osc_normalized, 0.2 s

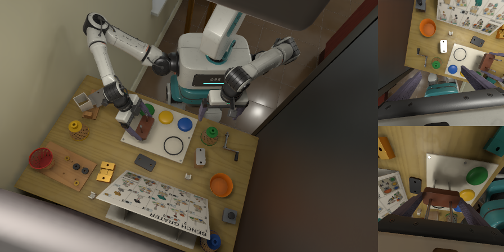R 310 -332 120, 18 40 -90, -91 41 0, 112. L 371 -38 330, 0 0 -100, 0 -100 0, 128. Base. Camera 769 -301 1171, -39 16 -91, 9 99 13

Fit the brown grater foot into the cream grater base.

[-0.001, -0.004, -0.156, 0.000, 0.000, 0.000, -0.56, 0.000, 0.000, 0.000, 0.000, 0.000, 0.000, -1.00, 0.000, 0.000, 0.000]
